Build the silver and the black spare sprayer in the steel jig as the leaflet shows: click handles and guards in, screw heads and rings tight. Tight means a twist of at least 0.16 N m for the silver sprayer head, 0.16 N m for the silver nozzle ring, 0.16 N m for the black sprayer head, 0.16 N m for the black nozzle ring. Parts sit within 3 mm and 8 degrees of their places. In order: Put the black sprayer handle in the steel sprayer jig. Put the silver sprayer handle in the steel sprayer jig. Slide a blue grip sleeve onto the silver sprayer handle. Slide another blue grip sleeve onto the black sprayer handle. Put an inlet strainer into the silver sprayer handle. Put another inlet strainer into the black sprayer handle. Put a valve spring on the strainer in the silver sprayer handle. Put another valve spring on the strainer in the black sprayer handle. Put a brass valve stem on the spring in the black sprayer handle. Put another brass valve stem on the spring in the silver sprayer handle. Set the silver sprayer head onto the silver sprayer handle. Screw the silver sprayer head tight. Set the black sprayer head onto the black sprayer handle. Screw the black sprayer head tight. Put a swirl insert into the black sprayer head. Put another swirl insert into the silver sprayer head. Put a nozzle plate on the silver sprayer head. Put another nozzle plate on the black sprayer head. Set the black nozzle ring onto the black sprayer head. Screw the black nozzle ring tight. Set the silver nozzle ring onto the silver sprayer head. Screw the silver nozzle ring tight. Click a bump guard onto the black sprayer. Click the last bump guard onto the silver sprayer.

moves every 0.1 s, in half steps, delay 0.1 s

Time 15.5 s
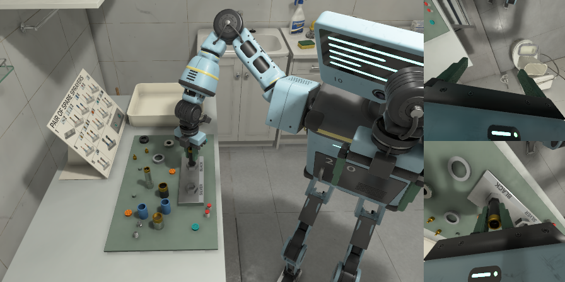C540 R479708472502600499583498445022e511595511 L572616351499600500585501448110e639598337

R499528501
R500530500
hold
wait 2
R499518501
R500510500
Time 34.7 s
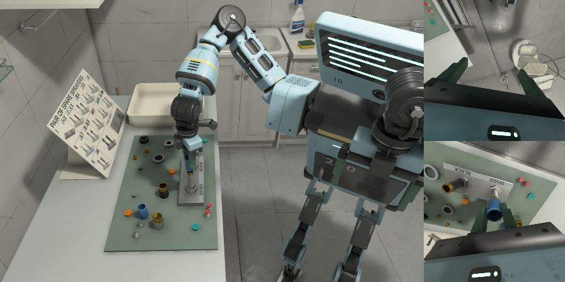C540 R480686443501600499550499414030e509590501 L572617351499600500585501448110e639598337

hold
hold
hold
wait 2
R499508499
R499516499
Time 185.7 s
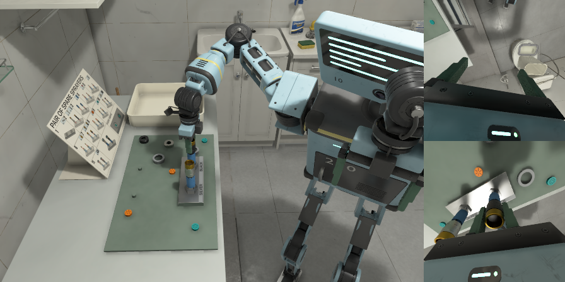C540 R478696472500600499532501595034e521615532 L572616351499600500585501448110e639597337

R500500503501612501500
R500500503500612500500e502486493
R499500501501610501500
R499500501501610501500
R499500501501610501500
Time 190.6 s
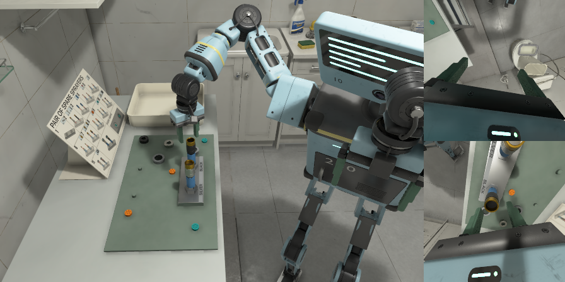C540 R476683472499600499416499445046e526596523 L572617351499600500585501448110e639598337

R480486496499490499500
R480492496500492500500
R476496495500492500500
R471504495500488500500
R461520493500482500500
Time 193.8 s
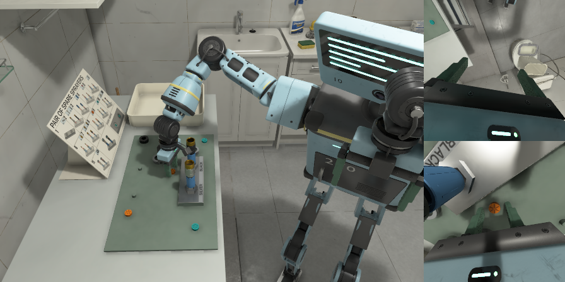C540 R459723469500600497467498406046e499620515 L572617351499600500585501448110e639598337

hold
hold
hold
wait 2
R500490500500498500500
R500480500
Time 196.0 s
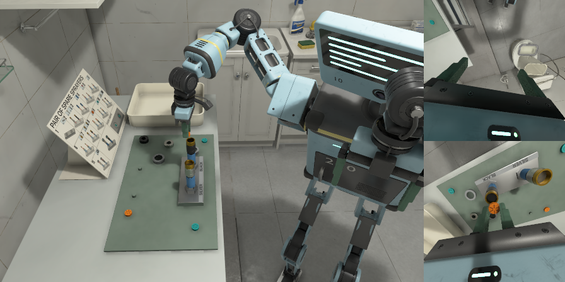C540 R476678472499600498487498401023e526601527 L572617351499600500585501448110e639598337

R507516502
hold
hold
hold
hold
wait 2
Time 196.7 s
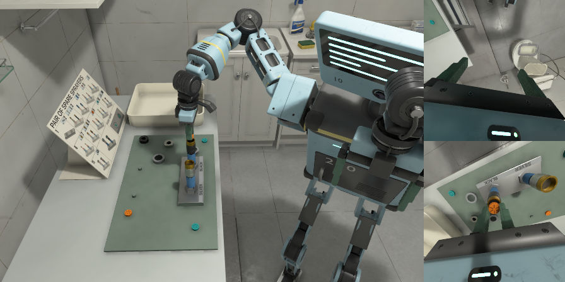C540 R478681473500600498488498401023e527601528 L572616351499600500585501448110e639598337

hold
R500508500
R500516500499500499500
R500516500
R500508500
R500504500
R497502500
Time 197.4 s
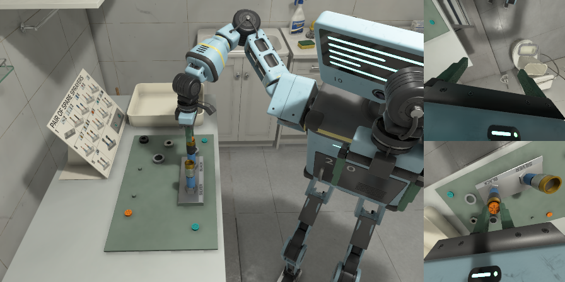C540 R478684473500600498488498401023e526602528 L572617351499600500585501448110e639598337

R499502499
R503500497
R503500500
R501500504
R500502503
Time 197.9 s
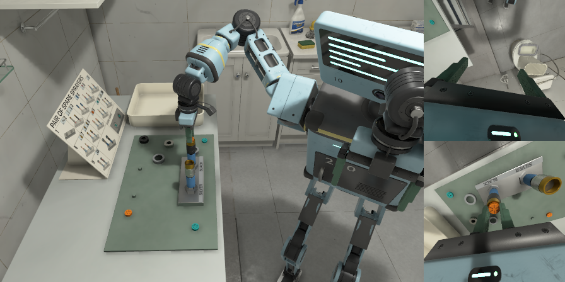C540 R478684472500600498488498401023e526601527 L572617351499600500585501448110e639598337

R499504499
R499504499
hold
hold
R500500500500500500522
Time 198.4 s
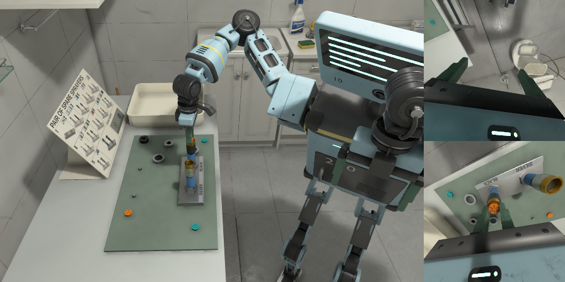C540 R478685472500600498488498401023e526602527 L572617351499600500585501448110e639598337

hold
hold
hold
hold
hold
Re500514508
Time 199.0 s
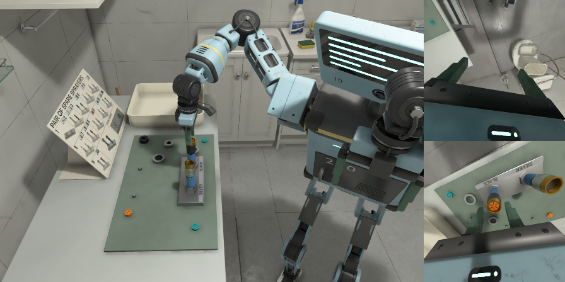C540 R478685472500600498488498401045e526602527 L572616351499600500585501448110e639598337

Re496534520
Re495546524
Re493548522
R501502501e495548521
Re494550520
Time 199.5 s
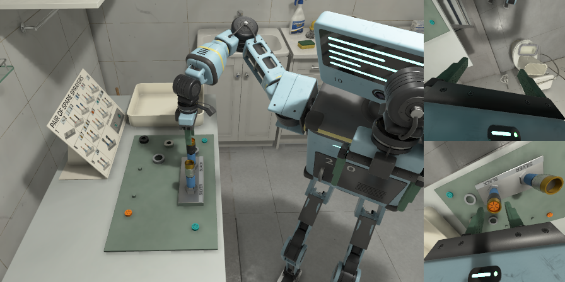C540 R478685472500600498488498401045e525610532 L572617351499600500585501448110e639598337

Re492550515
Re492548512
hold
hold
R501500499e497506500
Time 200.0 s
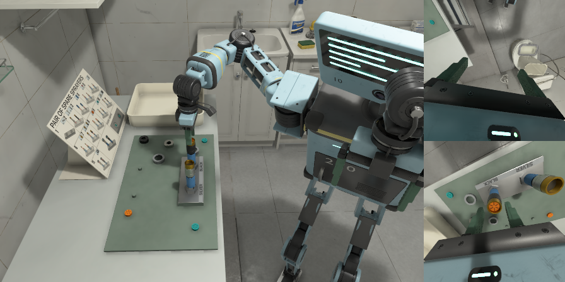C540 R478685473500600498488498401045e524622536 L572617351499600500585501448110e639598337

hold
hold
hold
R497492497
R492486491
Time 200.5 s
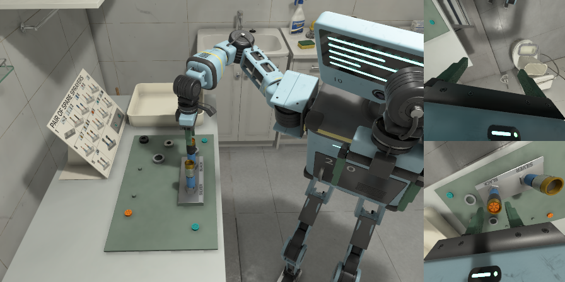C540 R478685472500600498488498401045e523623536 L572616351499600500585501448110e639598337

R480486478500498500500
R466490466
R447502448500498500500
R433514433500496500500
R428524425e412542437
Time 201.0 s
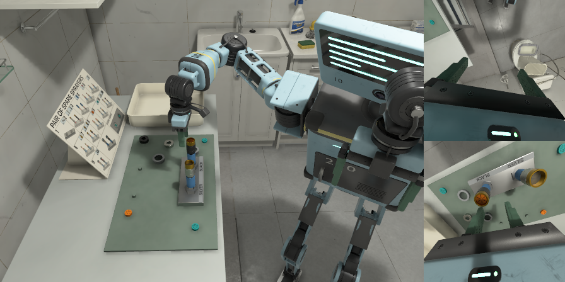C540 R471682465500600498490498401045e514624531 L572616351499600500585501448110e639598337

R430530426501496501500
R431534428500496503500
R431538431500496503500
R431540431501496501500
R432544432500496500500
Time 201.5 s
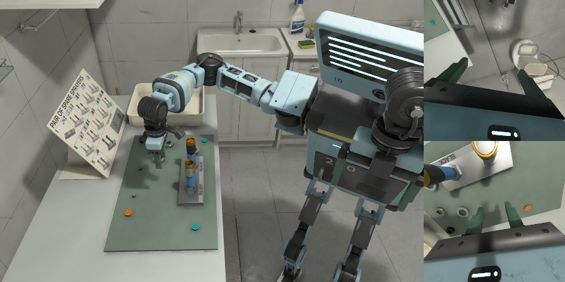C540 R454689447500600498493498400045e493636512 L572617351499600500585501448110e639598337

R433550433499496501500
R435552435500496503500
R439556437500496503500
R443558441500496503500
R451554453500496503500
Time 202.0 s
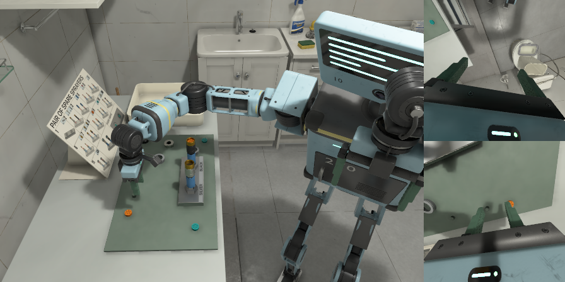C540 R434703427500600498497498400045e482652490 L572616351499600500585501448110e639598337

R463548466500496503500
R475538479e495514462
R486528488e498506480
R492522494500498503500
R494520497
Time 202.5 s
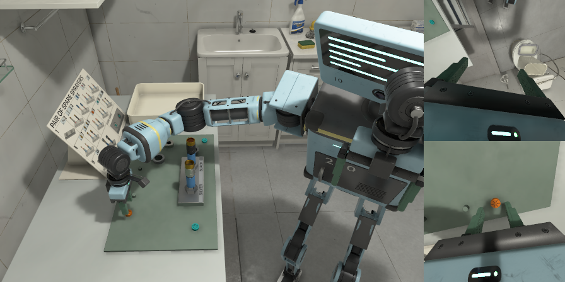C540 R426715418499600498499498400045e479659476 L572616351499600500585501448110e639598337

R496512498
hold
hold
R501500501
hold
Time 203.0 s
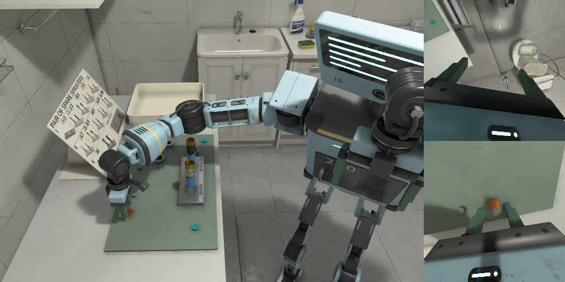C540 R425718418498600498500498400045e479660475 L572616351499600500585501448110e639598337

hold
hold
R500510500500498500500
R501520499
R501522499500498497500
R500516500
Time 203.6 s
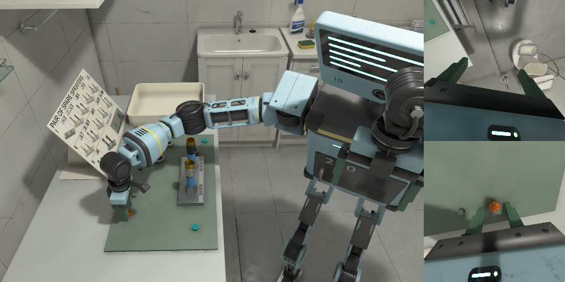C540 R425720418499600498501498400045e480660475 L572616351499600500585501448110e639598337

hold
hold
R500500500500500500476
hold
hold
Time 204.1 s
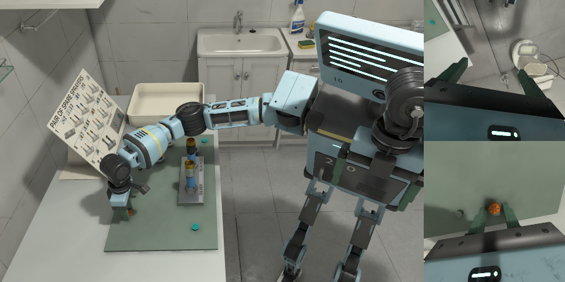C540 R425722418500600498501498400030e480661474 L572616351499600500585501448110e639598337

hold
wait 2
R504490502
R506480503
R510470505
R518464508
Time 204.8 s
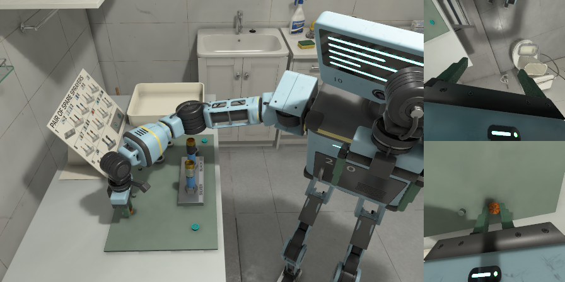C540 R426719418500600498501498400023e480660475 L572616351499600500585501448110e639598337

R536448516500498500500
R551434523
R562428530
R569430531
R572434531
